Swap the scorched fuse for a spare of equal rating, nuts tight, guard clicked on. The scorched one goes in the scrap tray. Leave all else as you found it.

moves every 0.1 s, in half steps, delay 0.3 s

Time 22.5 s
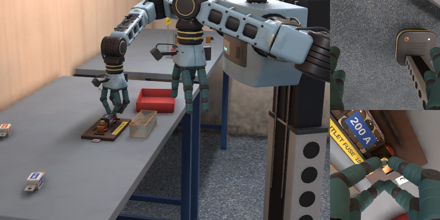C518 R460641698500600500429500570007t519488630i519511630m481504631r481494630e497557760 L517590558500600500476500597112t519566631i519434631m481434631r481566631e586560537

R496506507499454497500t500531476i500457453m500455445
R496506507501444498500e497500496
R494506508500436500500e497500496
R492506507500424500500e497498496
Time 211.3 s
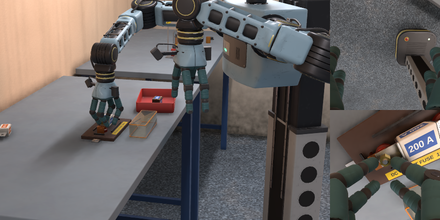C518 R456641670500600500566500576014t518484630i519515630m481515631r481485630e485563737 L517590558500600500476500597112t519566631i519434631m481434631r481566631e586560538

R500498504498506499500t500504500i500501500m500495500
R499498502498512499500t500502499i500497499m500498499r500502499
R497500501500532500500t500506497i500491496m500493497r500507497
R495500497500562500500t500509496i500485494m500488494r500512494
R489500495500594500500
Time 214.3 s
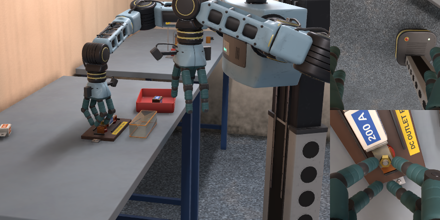C518 R450641669500600500587500450016t518484631i519516631m481511629r481489629e485563734 L517590559500600500476500597112t519566631i519434631m481434631r481566631e586560538

R523500512500348500500m500502501e504500518
R517500511500390500500e504498511
R510500507500438500500m500501500r500499500
hold
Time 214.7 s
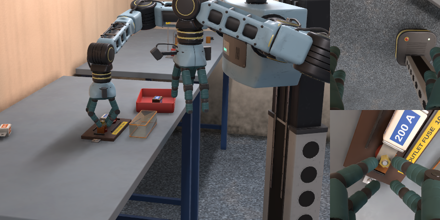C518 R454641669500600500593500536017t518484631i519516631m481515631r481485631e485563735 L517590558500600500476500597112t519566631i519434631m481434631r481566631e586560538

Ri500502500
hold
Ri500503501
hold
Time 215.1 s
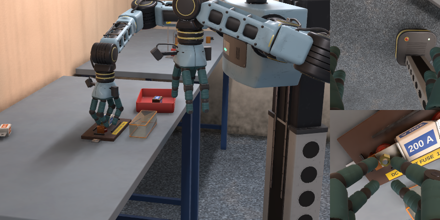C518 R456641670500600500566500575015t518484631i519515631m481516631r481484631e485563737 L517590558500600500476500597112t519566631i519434631m481434631r481566631e586560538

Ri500504501
Rt500504500i500503501m500495500r500504500
Ri500502500
Rt500504500r500504500
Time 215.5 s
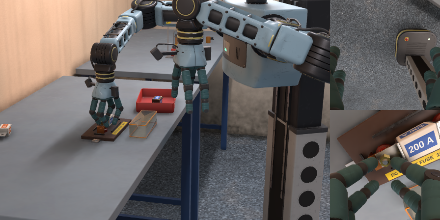C518 R456641670500600500566500576015t518484631i519515630m481516631r481484631e485563737 L517590558500600500476500597112t519566631i519434631m481434631r481566631e586560538

Rt500504500m500495500r500505500
Rt500499500i500502501m500495500
Rr500505500
Rm500495500r500505500
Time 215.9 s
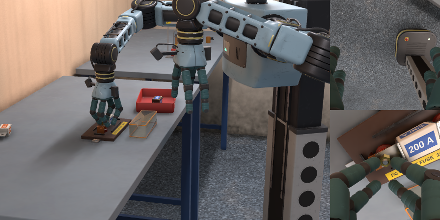C518 R456641670500600500566500575012t518487631i519515630m481512631r481487631e485563737 L517590558500600500476500597112t519566631i519434631m481434631r481566631e586560538

Rm500496500r500505500
Rt500509497i500489496m500488494r500512494
Rt500524487i500466479m500467475r500533475
Rt500535474i500453457m500455451r500545452
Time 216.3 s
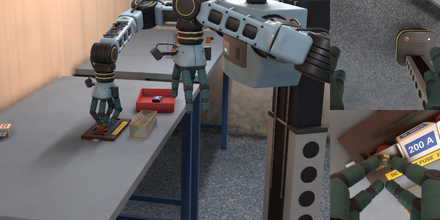C518 R456641670500600500566500575012t518486631i519515630m481507631r481492631e485563737 L517590558500600500476500597112t519566631i519434631m481434631r481566631e586560538

Rt501534474i500454456m500456451r500544451
R503500504m500456451
R501504503498504499500t500529478i500459459m500456450r500544451
R498504504498518499500t499529477i500459458m500456448r500544449
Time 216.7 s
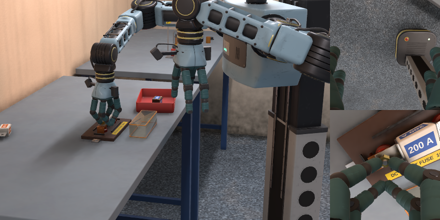C518 R456640670500600500566500575004t518491628i519511629m481504630r481495630e485563737 L517590558500600500476500597112t519566631i519434631m481434631r481566631e586560538

R494504499498558499500t499530476i500458457r500544448
R488504496500598500500
R484504496500622500500e496504487
R483504498500628500500e499500484
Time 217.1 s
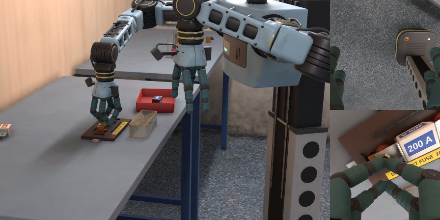C518 R456640670500600500567500574000t519494627i519507628m481504630r481496630e485563737 L517590558500600500476500597112t519566631i519434631m481434631r481566631e586560538

R484504501498622499500e497500487
R485504504498612499500e498498490
R486504506500600500500e498504495
R487504507500590500500e500504496
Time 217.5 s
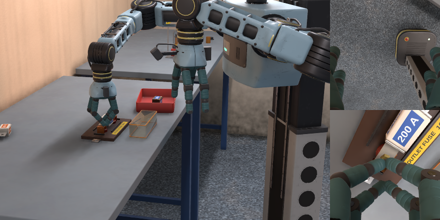C518 R453640668500600500597500526000t518494627i519507628m481504630r481496630e485563735 L517590558500600500476500597112t519566631i519434631m481434631r481566631e586560538

R489504508500582500500e501504498
R491504509499576502500e499500497
R492504507499570502500
R494504508499564502500
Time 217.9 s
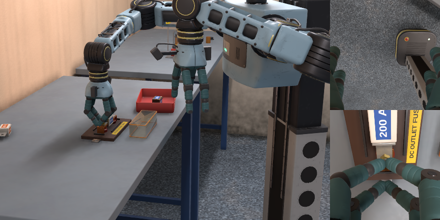C518 R451640669500600500595500469000t517493627i519508628m481504630r481496630e485563734 L517590558500600500476500597112t519566631i519434631m481434631r481566631e586560538

R495504506500556500500
R495504506500548500500
R497504505500532500500
R498504504499518502500
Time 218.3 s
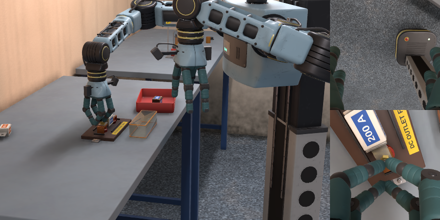C518 R449640670500600500576500435000t516493627i519508628m481504630r481496630e485563734 L517590559500600500476500597112t519566631i519434631m481434631r481566631e586560538

hold
hold
hold
Ri500457455m500455447
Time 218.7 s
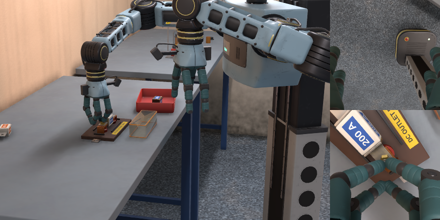C518 R449640670501600500562500421000t516493627i519508628m481504630r481496630e485563734 L517590559500600500476500597112t519566631i519434631m481434631r481566631e586560538

Rt503528480i500460463m500458456r500541457
R499502502t502513492i500477485m500477482r500523482
Rt502495502i500503501m500505499r500495499
R501500503t501487503i500512503m500515501r500485501
Rt501485504i500514504r500486502
Rt502486504i500515504m500511502
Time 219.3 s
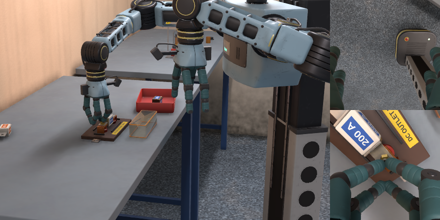C518 R448640670500600500561500421000t517493627i519508628m481505629r481495629e485563734 L517590558500600500476500597112t519566631i519434631m481434631r481566631e586560538

R502498501t501496501
Rt501501500i500501500
hold
Ri500497499
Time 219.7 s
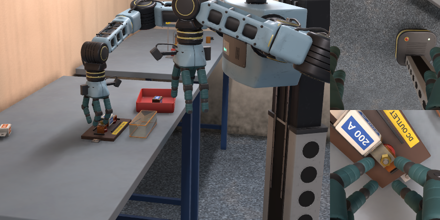C518 R448640670500600500560500420027t518478632i519521632m481518631r481482631e485563735 L517590559500600500476500597112t519566631i519434631m481434631r481566631e586560538

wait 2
R501476507500510500500
R499452515500524500500
R495444549500562500500e511470539
R492452588500600500500e519474564
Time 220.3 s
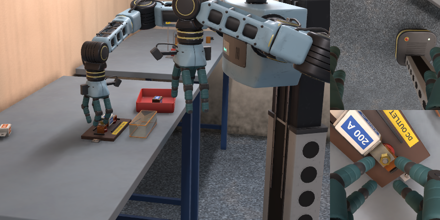C518 R448640670500600500560500420024t519480631i519520631m481519631r481481631e485563735 L517590558500600500476500597112t519566631i519434631m481434631r481566631e586560538

R489468624501628498500e535478591
R490484648499642497500e543486600
R494500654500646500500
R499510652500648500500
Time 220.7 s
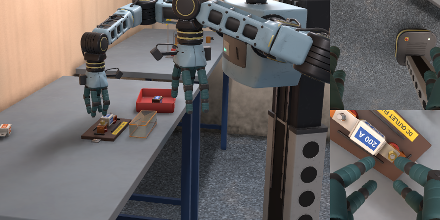C518 R447632676499600500536500407024t519480631i519520631m481519631r481481631e486559740 L517590558500600500476500597112t519566631i519434631m481434631r481566631e586560538

R506522640501648498500
R509530623501648498500
R514540601501648498500e543516553
R518546579503646499500e531512536
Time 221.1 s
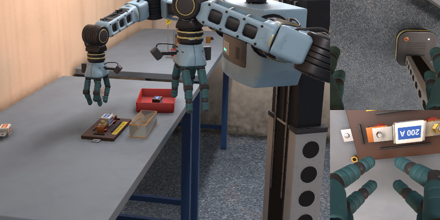C518 R446631700500600500458499409024t519480631i519520631m481519631r481481631e494558757 L517590559500600500476500597112t519566631i519434631m481434631r481566631e586560538

R520550553502636501500e523508525
R519548530502618501500
R514534512500582500500
R509518505
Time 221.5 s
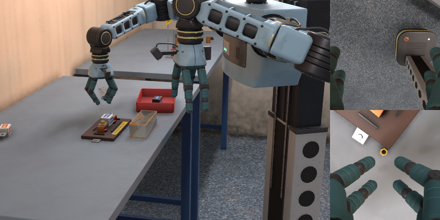C518 R447637718500600499405500469024t519480631i519520631m481519631r481481631e502561767 L517590559500600500476500597112t519566631i519434631m481434631r481566631e586560538

hold
hold
hold
hold
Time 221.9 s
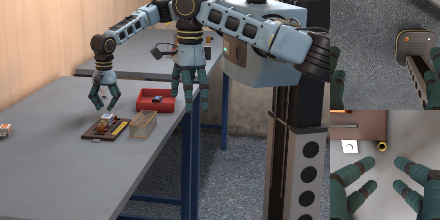C518 R449643721500600500402500522024t519480631i519520631m481519631r481481631e503562769 L517590559500600500476500597112t519566631i519434631m481434631r481566631e586560538

R498504490502476501500
R496510482502454501500
R492518480502438501500
R493522483500436500500
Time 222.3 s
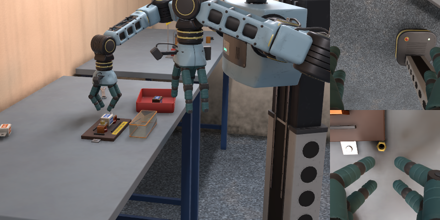C518 R450644721500600500403500524024t519480631i519520631m481519631r481481631e504562769 L517590559500600500476500597112t519566631i519434631m481434631r481566631e586560538

R496522491499452502500
R499522497499472502500
R500520500
R502518501
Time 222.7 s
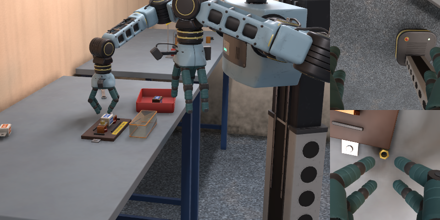C518 R448646719500600501400500496024t519480631i519520631m481519631r481481631e501563767 L517590559500600500476500597112t519566631i519434631m481434631r481566631e586560538

hold
hold
hold
Rt500505500i500495500m500495500r500504500
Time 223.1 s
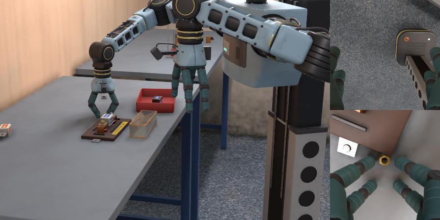C518 R448649718500600500401500484024t519480631i519520631m481519631r481481631e500564766 L517590559500600500476500597112t519566631i519434631m481434631r481566631e586560538

hold
Rt500505500i500495500m500495500r500504500
Rt500505500i500495500m500495500r500504500
Rt500505500i500495500m500495500r500504500
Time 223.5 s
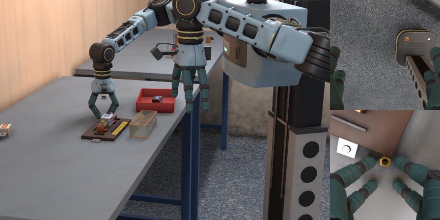C518 R448650718500600500401500483020t519482631i519518631m481517631r481482631e500565766 L517590559500600500476500597112t519566631i519434631m481434631r481566631e586560538

Rt500505500r500504500
Rt500502499i500498499m500498499r500502499
Rt500505497i500491496m500493497r500507497
Rt500509496i500485493m500488494r500512495
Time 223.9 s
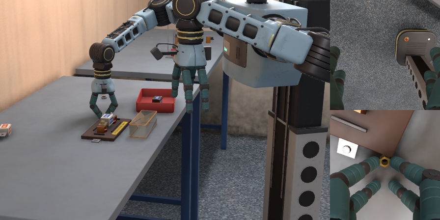C518 R448650718500600500401500483011t519487631i519513631m481512631r481487631e500565766 L517590559500600500476500597112t519566631i519434631m481434631r481566631e586560538

Rt500510496i500484493m500487494r500513494
R502498501500500500500i500484493
R502484501500492500500t500510496
R502466496500482500500
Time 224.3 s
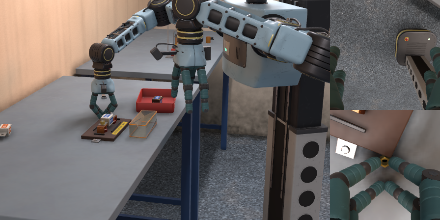C518 R448650718500600500401500483008t519488630i519512630m481505628r481493629e500565766 L517590559500600500476500597112t519566631i519434631m481434631r481566631e586560538

R505444480500466500500
R512430459500454500500e492472489
R520432438500444500500
R525442423501440498500
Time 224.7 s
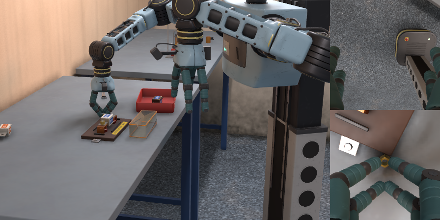C518 R448647718500600500402500478008t519488630i519512630m481505628r481493628e500564766 L517590559500600500476500597112t519566631i519434631m481434631r481566631e586560538

R526460421501440498500
R524476427500440500500
R520492443500448500500
R514506460500456500500
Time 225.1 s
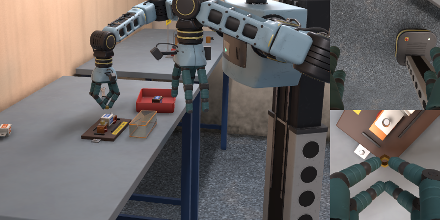C518 R451637708500600500414500449008t519488630i519512630m481505628r481493628e499560764 L517590559500600500476500597112t519566631i519434631m481434631r481566631e586560538

R509510478498472499500
hold
R503502499
hold
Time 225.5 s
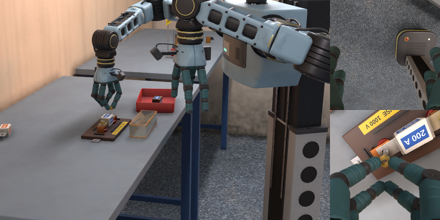C518 R453636699500600501432500427008t519488630i519512630m481505628r481493628e496559760 L517590559500600500476500597112t519566631i519434631m481434631r481566631e586560538

hold
hold
R502502501
R501504503
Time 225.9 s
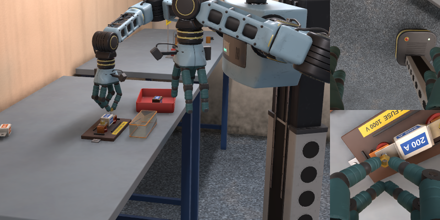C518 R454636698500600500434500424008t519488630i519512630m481505628r481493628e495560759 L517590559500600500476500597112t519566631i519434631m481434631r481566631e586560538

R501508503
R501510503
R501510503
R501510503
R502512501
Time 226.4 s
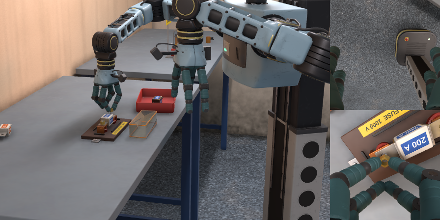C518 R454637698500600500434500425008t519488630i519512630m481505628r481493628e495560759 L517590559500600500476500597112t519566631i519434631m481434631r481566631e586560538

R502512501
R502510501
hold
R502500501
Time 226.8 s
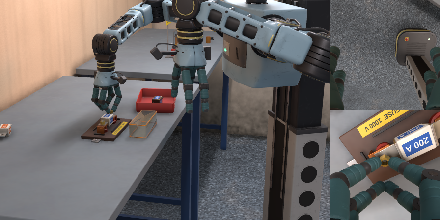C518 R453639698500600500434500425008t519488630i519512630m481505628r481493628e495561759 L517590559500600500476500597112t519566631i519434631m481434631r481566631e586560538

hold
hold
hold
hold
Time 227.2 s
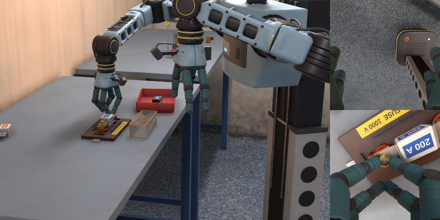C518 R454640698500600500434500425008t519488630i519512630m481505628r481493628e495561758 L517590559500600500476500597112t519566631i519434631m481434631r481566631e586560538

hold
R503500504502512501500
R505500507502528501500
R509500509502558501500
R514500512500590500500
R520500510500620500500e508498511
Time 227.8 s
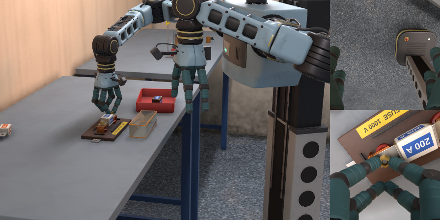C518 R454640698500600500432500427008t519488630i519512630m481505628r481493628e495561759 L517590559500600500476500597112t519566631i519434631m481434631r481566631e586560538

R525502508500640500500e508496511
R525502504500652500500e505498507
R528500498499658502500e505500507
R526500493499660502500e503500504
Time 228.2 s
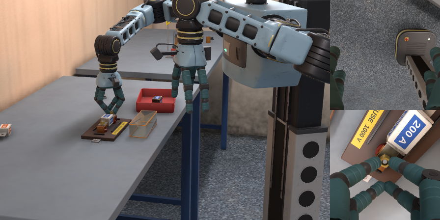C518 R456640700500600501405500469008t519488630i519512630m481505628r481493628e496561760 L517590559500600500476500597112t519566631i519434631m481434631r481566631e586560538

R522500488499660502500e497504496
R519502485500660500500e495502493
R513502482500652500500e492500489
R509502487500610500500
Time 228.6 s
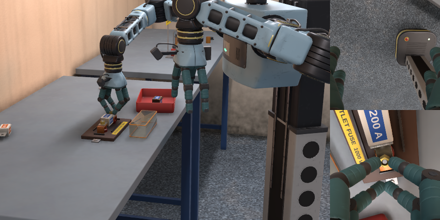C518 R460640699500600500415499553008t519488630i519512630m481505628r481493628e497561762 L517590559500600500476500597112t519566631i519434631m481434631r481566631e586560538

R504500493500564500500
R503500499
hold
hold
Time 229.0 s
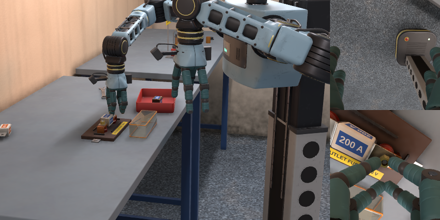C518 R462640696500600501474499597008t519488630i519512630m481505628r481493628e496561761 L517590558500600500476500597112t519566631i519434631m481434631r481566631e586560538

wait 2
R501500503500498500500t500505498i500492497m500495498r500504498
R500500504500490500500t499500500i500499500m500501500r500501500
R498500508500458500500t500498500i500502500m500502500r500498500
R495500513498418499500t500497500i500503500m500503500r500497500
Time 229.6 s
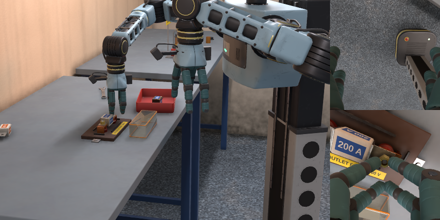C518 R462640696500600501481499598008t519488630i519512630m481505628r481493628e496561760 L517590558500600500476500597112t519566631i519434631m481434631r481566631e586561538

R491500518498382499500
R487500521500360500500t500499500e505496507
R484500519500348500500
R480500512500342500500
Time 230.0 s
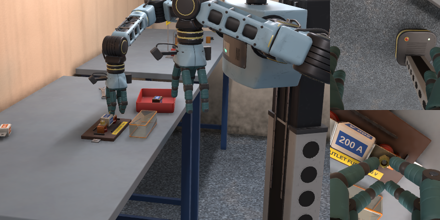C518 R461640697500600500463499593012t519485631i519514631m481507629r481491629e496561761 L517590559500600500476500597112t519566631i519434631m481434631r481566631e586561538

R479500507500340500500
R477498502500340500500i500501500m500504501r500497501e492498489
R477498497500340500500m500506502r500496502e488494483
R479498494500348500500m500506502r500495502
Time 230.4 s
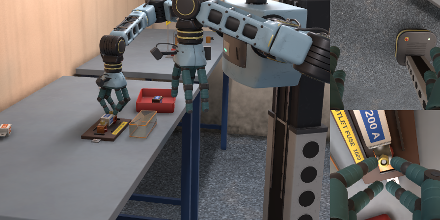C518 R459640700500600500407500537015t519484631i519515631m481508629r481490629e497561762 L517590559500600500476500597112t519566631i519434631m481434631r481566631e586560538

R488498494500388500500t500499500i500501500m500505501
R493498496m500503501r500497501
hold
hold
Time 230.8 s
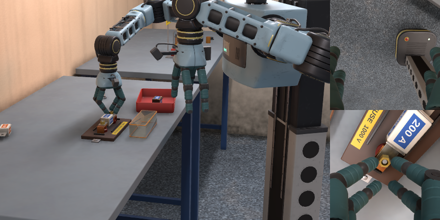C518 R455640699500600500412500452015t519484631i519516631m481513630r481487630e496561760 L517590559500600500476500597112t519566631i519434631m481434631r481566631e586560538

R502500501
Ri500501501
Rt500504500i500497500m500495500r500505500
R503500499
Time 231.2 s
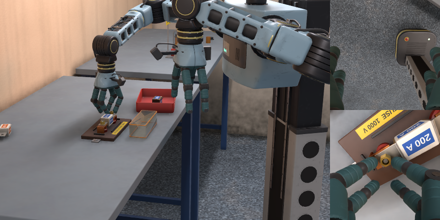C518 R454640699500600500429500430016t519483631i519516630m481516631r481484631e495561759 L517590559500600500476500597112t519566631i519434631m481434631r481566631e586561538

R503500499500504500500i500496500m500495500
R504498502500512500500t500504500i500501500r500503500
R507498504500530500500t500502499i500496498m500495498r500504498
R508498506500552500500t500506497i500489495m500490495r500510495
R512500506500580500500t500509496i500483493m500486493r500514493
